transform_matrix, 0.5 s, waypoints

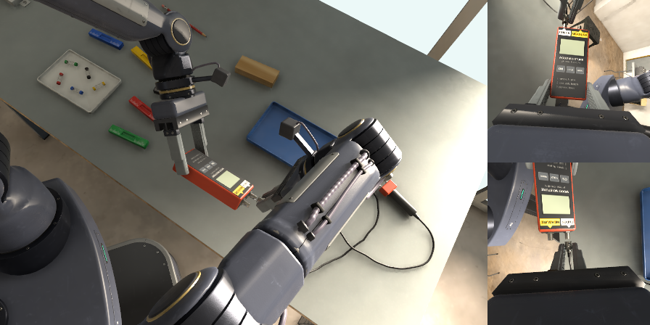R 500 30 955, -52 11 -85, 73 57 -37, 13. L 394 145 966, -7 -77 -64, -60 -48 64, 65. Camera 372 -129 1572, 17 36 -92, 94 -33 4
right matrix: -0.443 0.730 -0.520 0.500 0.812 0.572 0.111 0.030 0.379 -0.374 -0.847 0.955; gripper: 0.013
left matrix: 0.798 -0.598 -0.072 0.394 -0.427 -0.477 -0.768 0.145 0.426 0.644 -0.636 0.966; gripper: 0.065

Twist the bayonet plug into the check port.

right matrix: -0.443 0.729 -0.521 0.495 0.811 0.574 0.113 0.035 0.382 -0.373 -0.846 0.955; gripper: 0.000
left matrix: 0.795 -0.603 -0.062 0.393 -0.419 -0.473 -0.775 0.146 0.439 0.642 -0.629 0.967; gripper: 0.054
